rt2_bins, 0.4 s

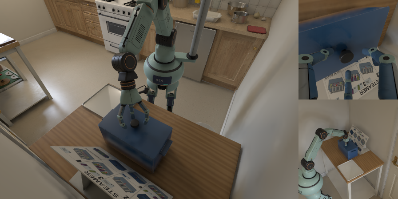R 637 -80 203, 44 20 -88, 80 35 48, 80, tips 0 -49 144, 41 24 147, -41 24 146. Base. Camera 1013 41 750, -68 -10 -72, -15 99 0

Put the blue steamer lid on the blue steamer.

0 115 125 147 124 129 127 84 128 127 129 128 128 128 128 128 128 128 128 128
